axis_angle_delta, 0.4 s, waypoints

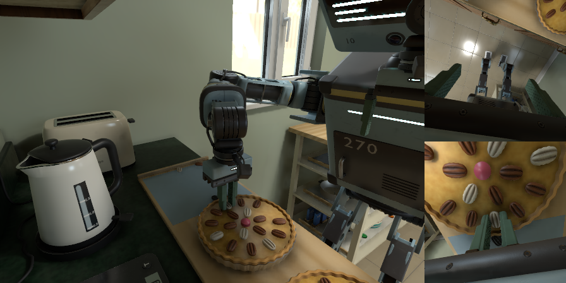R 539 -178 51, 0 -1 -100, 99 -12 0, 17. L 339 82 251, 0 0 -100, 0 -100 0, 110. Base. Camera 874 185 413, -58 -73 -37, -78 63 -1

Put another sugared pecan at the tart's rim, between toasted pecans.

right position: 0.0 0.0 -0.2; rotation: -0.65 0.73 -0.21 0.1; gripper: 3.2
left position: 0.0 0.0 0.0
base: 0.0 0.0 0.0
